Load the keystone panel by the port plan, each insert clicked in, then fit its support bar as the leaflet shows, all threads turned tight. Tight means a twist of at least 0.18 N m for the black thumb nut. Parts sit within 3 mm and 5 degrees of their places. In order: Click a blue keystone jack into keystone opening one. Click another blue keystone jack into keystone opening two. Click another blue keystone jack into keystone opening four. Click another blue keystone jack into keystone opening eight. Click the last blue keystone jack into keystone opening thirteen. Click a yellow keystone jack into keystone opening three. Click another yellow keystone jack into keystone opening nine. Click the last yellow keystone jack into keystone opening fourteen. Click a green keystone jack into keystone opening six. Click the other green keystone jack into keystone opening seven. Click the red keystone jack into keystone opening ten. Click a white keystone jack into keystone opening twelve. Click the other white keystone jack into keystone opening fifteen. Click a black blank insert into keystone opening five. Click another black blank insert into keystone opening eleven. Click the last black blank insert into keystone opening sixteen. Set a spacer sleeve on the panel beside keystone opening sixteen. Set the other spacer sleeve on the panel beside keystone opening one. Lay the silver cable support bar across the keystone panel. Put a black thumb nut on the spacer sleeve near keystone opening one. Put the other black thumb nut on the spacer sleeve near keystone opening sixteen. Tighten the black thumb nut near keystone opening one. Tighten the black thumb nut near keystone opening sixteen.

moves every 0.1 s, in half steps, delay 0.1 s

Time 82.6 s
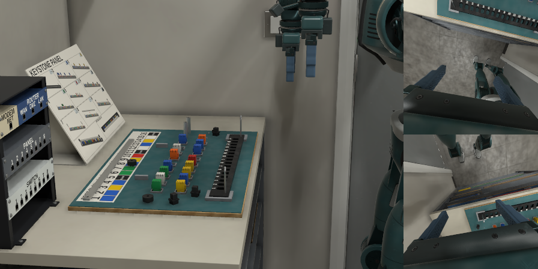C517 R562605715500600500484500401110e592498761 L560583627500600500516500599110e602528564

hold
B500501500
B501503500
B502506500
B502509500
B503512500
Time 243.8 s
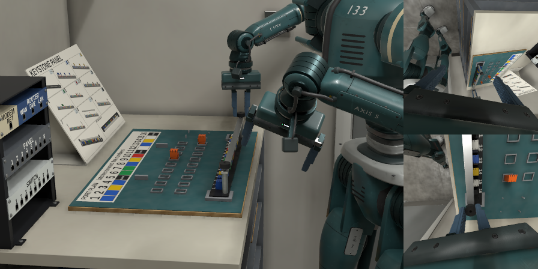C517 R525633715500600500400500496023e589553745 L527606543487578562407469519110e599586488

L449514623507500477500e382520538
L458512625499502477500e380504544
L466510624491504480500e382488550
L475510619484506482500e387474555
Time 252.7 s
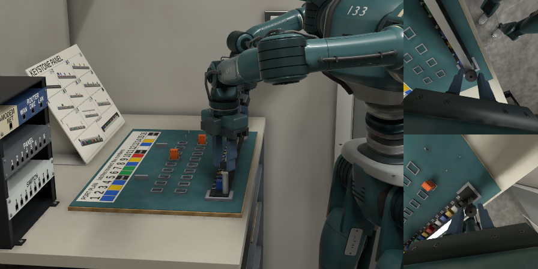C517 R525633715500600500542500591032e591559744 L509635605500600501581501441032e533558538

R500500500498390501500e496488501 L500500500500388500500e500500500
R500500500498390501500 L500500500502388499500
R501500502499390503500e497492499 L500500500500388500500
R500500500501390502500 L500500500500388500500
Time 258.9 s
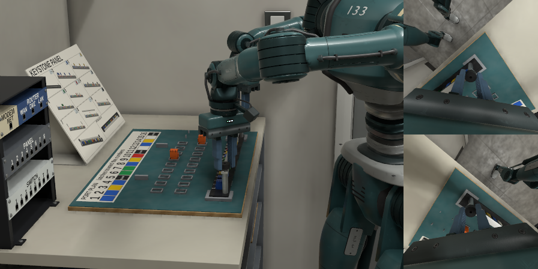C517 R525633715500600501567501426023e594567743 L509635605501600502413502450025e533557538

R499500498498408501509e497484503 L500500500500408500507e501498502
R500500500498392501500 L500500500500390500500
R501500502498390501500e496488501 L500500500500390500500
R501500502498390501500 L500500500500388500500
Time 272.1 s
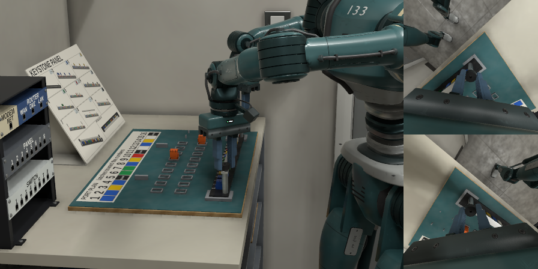C517 R525633715500600500567501426024e594567743 L509635605500600502413501451024e533557538

hold
R500500500499492498510 L500500500500492500510
R500500500500454500508e496494501 L500500500500454500509
R500500500500414500500 L500500500500412500500
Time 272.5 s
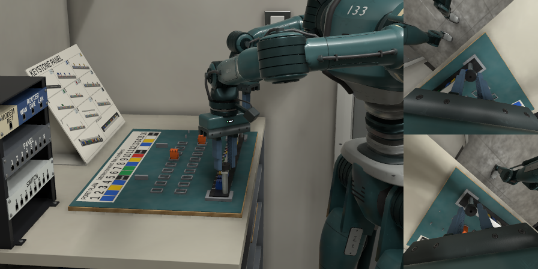C517 R525633715500600500577500437034e593566743 L509635605501600502421501439033e533557538

R500500500500394500500e495486504 L500500500500392500500e503496503
R500500500498390501500 L500500500500388500500
R500500500498390501500e499486503 L500498500500388500500
R500500500500390500500 L500500500500388500500
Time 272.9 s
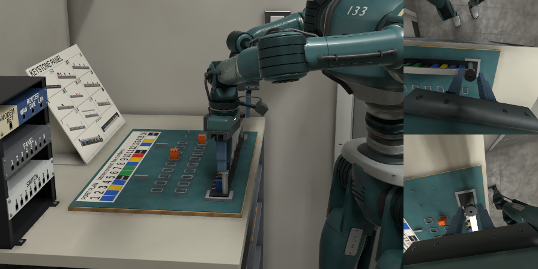C517 R525633715500600500599500511032e592562744 L509635605501600502490502400033e533557538

R500500500500390500500e495484504 L500500500500388500500
R500500500498390501500 L500500500500388500500e500502500
R500498500498390501500e498492501 L500500500500390500500
R500500500499390503500 L500500500500390500500
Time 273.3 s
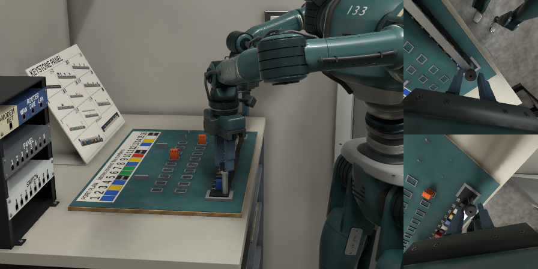C517 R525633715501600500559499581032e591559744 L509635605501600501567501426033e533558538

R500500500499390503500e498488501 L500500500500388500500e500500500
R500500500500390500500 L500500500500388500500
R500500500500390500500e494488502 L501500502500388500500
R500500500498390501500 L500500500500388500500
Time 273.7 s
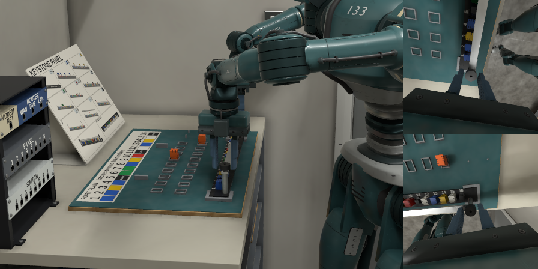C517 R525633715501600500481500598032e590556745 L509635605501600501600499500033e533558537

R500500500498390501500e498490501 L500500500500388500500e500500500
R500500500500390500500 L500500500500388500500
R500500500499388503500e500488500 L500500500500390500500
R500500500498390501500 L500500500500390500500
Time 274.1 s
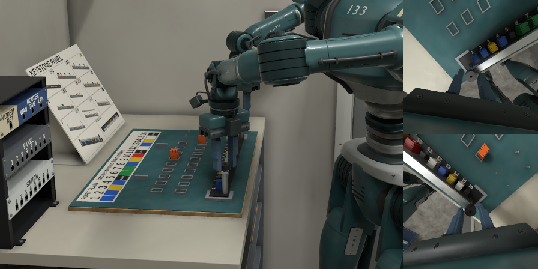C517 R524633715500600500415500552032e589554745 L509635605501600501568498574033e534559537

R503500501500390500500e498492501 L500500500500388500500e499500503
R500500500500390500500 L500500500500388500500
R500500500498390501500e498490501 L500500500500388500500
R500500500498390501500 L500500500500388500500
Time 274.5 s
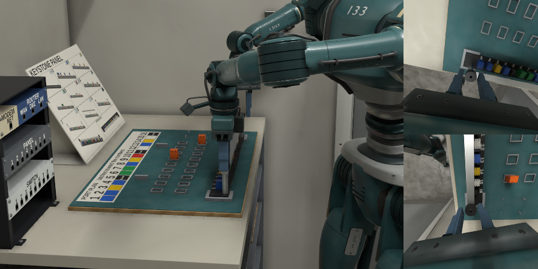C517 R525633715500600500404500474032e588551745 L509635605501600501491499600033e534559537

R500500500498390501500e498492501 L500500500501388502500
R500500500500390500500 L500500500501388502500
R500500500500390500500e498496501 L500500500500388500500e501500497
R500500500498388501500 L500500500502390499500
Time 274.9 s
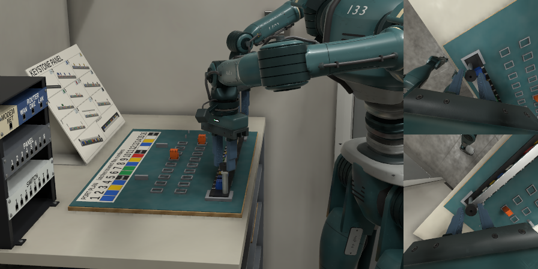C517 R525633715501600501454501411032e587550745 L509635605500600501420500560033e534560537

R500500500498390501500 L500500500500390500500
R500500500500398500500e496492499 L500500500500396500500e503502501
R500500500500436500500 L500500500500434500500
R500500500500476500500 L500500500500476500500
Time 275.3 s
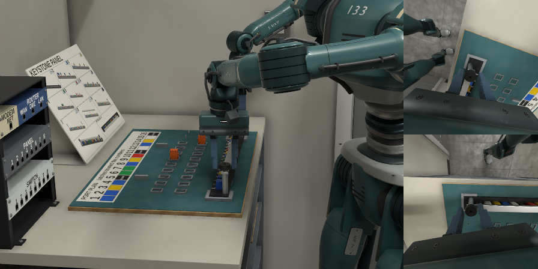C517 R525633715501600500520500402032e586548745 L509635605501600501400501495033e534561537

L500500500
hold
R500500500500508500468 L500500500500508500468
R500500500500546500500 L500500500500546500500
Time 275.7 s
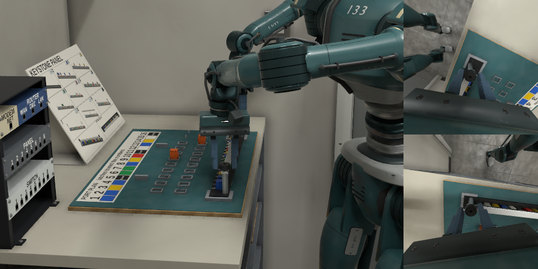C517 R525633715501600500520500402032e586548745 L509635605501600501400501496029e534561537

R500500500500588500500e506506500 L500500500500588500500
R501500502500606500500 L498500501500608500500
R501500502502610499500e506512500 L500500500500612500500e498490501
R501500502502610499500 L500500500500612500500
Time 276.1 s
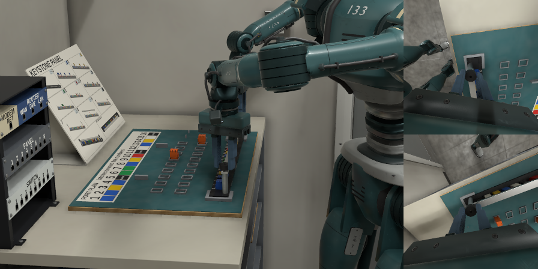C517 R525633715500600500451500413025e587550745 L509635605501600502423499563025e534560537

R501500502502610499500e506512500 L500500500500612500500
R501500502502610499500 L500500500500612500500
R501500502501610497500e500510500 L500500500500612500500
R501500502501610497500 L499500498500612500500
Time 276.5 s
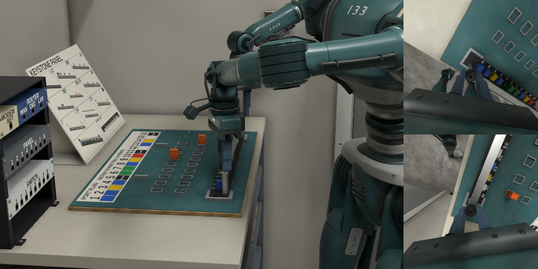C517 R525633715500600500403500477025e589552745 L509635605501600502495498600025e534560537

R501500502501612497500e502512499 L499500498500612500500e500492500
R501500502501610497500 L499500498500610500500
R501500502501610497500e500510500 L499500498501610502500
R501500502501610497500e504514501 L499500498501612502500
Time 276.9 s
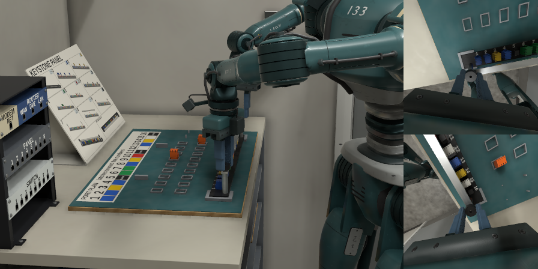C517 R524633715499600500417500556025e589554745 L509635605501600502570498571025e534559537

R501500502501610497500 L499500498498612501500
R503500501501610497500e503512497 L499500498498612501500e500492500
R503500501499606498500 L499500498498608501500
R500500500500500500500e500502500 L500500500500500500500
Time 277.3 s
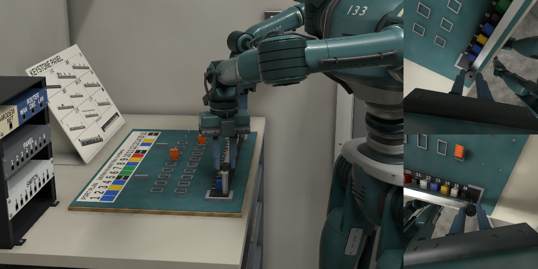C517 R525633715499600501483499599025e591556744 L509635605501600501600499498025e533558538

Re498498501
hold
hold
hold
R500500500500506500500
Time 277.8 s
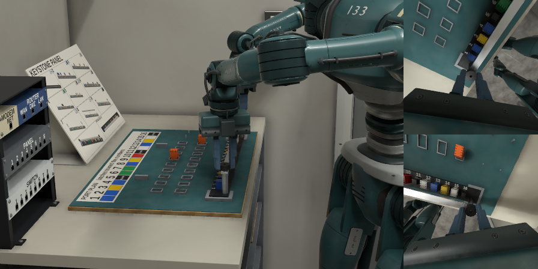C517 R525633715499600501464499593025e590556745 L509635605501600501599499517023e533558538

R500500500500544500500
R500500500500584500500e504508499
R500500500500602500500
R500500500500606500500e501514497
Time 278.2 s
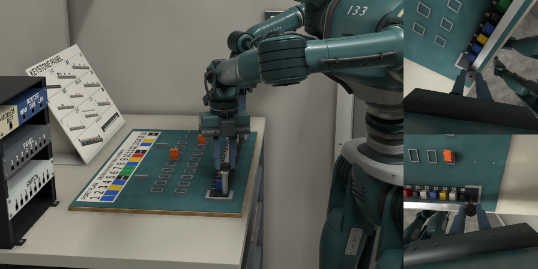C517 R525633715499600501505499600025e591557744 L509635605501600501598499517023e533558537

R500500500499606498500
R499500498499606498500e504520499
R499500498500608500500
R499500498500608500500
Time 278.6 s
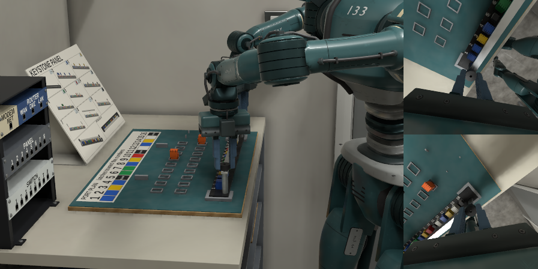C517 R525633715500600501575500566025e592561744 L509635605501600501598499517023e533558537

R499500498498606501500e505516496
R499500498498606501500
R499500498498608501500e507520496
R500500500500500500500 L500500500500500500500
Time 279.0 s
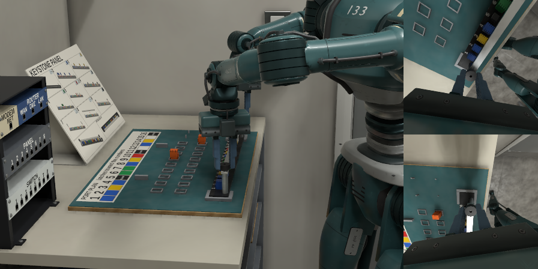C517 R525633715499600501600501494025e593564743 L509635605501600501598499517023e533558537

hold
hold
hold
hold
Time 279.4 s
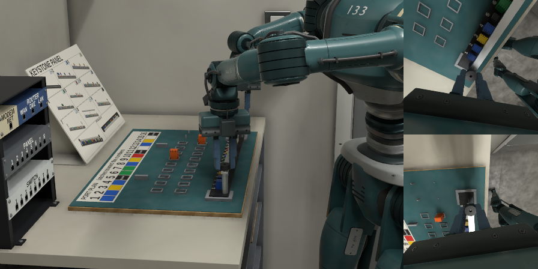C517 R525633715499600500600500503024e593562744 L509635605501600501598499517023e533558537

R501500502500504500500 L500500500500504500500
R501500502500526500500e504506499 L500500500500528500500
R501500502500552500500 L500500500500554500500
R500500500500566500500e503514497 L500500500500566500500
R500500500500564500500 L500500500500564500500
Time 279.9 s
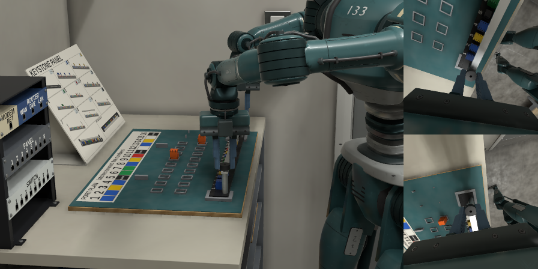C517 R525633715499600501598501479023e593564743 L509635605501600501600499492023e533558537

R500500500500540500500 L500500500500540500500
R500500500500516500500 L500500500500516500500
hold
hold
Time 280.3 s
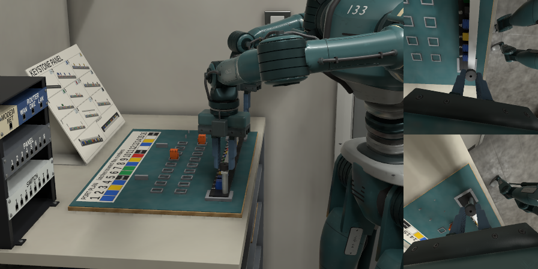C517 R525633715499600501590501456023e593565743 L509635605501600501595500469023e533558537

R500500500500502500522 L500500500500502500522
hold
hold
hold
